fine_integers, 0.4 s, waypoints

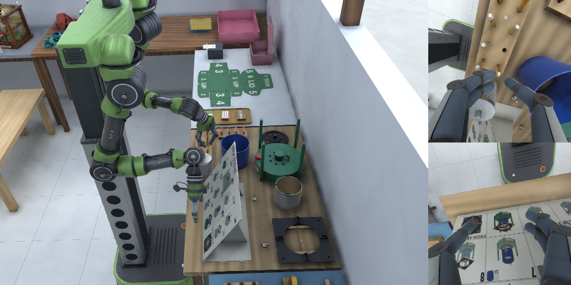R 269 -289 140, 0 0 -100, 9 100 0, 87, tips 0 -53 146, 12 52 147, -12 52 147. L 315 136 124, 0 -1 -100, 97 24 0, 16, tips 0 17 145, 12 -16 147, -12 -16 146. Base. Camera 355 -1271 1327, 0 76 -65, 100 -3 -4
26910,-28881,13952,-1383,-31384,34,8732,0,-5257,14574,1151,5185,14676,-1151,5185,14676,31480,13571,12441,19378,24647,-30,1599,0,1710,14531,1151,-1591,14651,-1152,-1606,14643,0,0,0

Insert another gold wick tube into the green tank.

26933,-28903,13937,-1382,-31383,35,8810,0,-5285,14571,1151,5243,14671,-1151,5243,14671,31508,13633,10936,19374,24752,55,1676,0,1648,14525,1151,-1555,14657,-1151,-1590,14644,-9,3,0
